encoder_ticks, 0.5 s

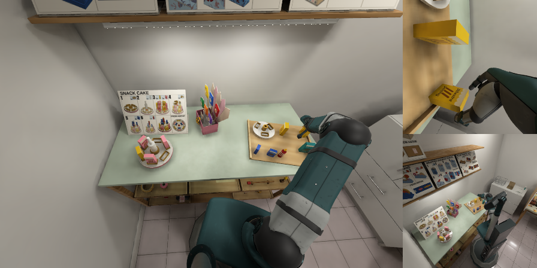R joints 20 56 77 -11 -60, 771 -286 100, 29 -66 -69, 92 40 1, 43, tips 14 7 125, 15 86 126, 7 44 73. Torso joints 671. Base. Head 19 54. Camera 10 197 774, 56 19 -80, 33 -95 0
2279,2689,2927,1927,1366,43,14,7,125,15,86,126,7,44,73,671,0,0,2048,2264,2657

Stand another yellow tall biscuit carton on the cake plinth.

2289,2663,2921,1958,1549,45,14,6,124,15,88,126,7,44,74,671,0,0,2048,2263,2657
